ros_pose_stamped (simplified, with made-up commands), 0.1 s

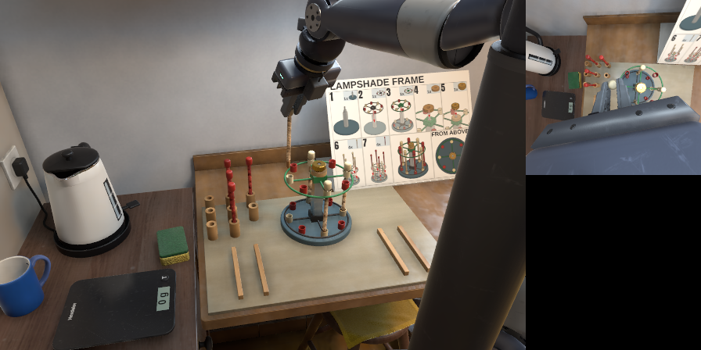R 480 315 313, 40 31 -86, 60 -80 0, 14. Base. Camera -265 261 623, 84 13 -53, 14 -99 -2
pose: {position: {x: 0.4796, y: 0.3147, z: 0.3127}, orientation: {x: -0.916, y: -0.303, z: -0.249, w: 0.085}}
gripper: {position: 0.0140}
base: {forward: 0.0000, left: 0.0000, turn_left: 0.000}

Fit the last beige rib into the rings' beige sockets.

pose: {position: {x: 0.4801, y: 0.3114, z: 0.3076}, orientation: {x: -0.917, y: -0.302, z: -0.248, w: 0.083}}
gripper: {position: 0.0001}
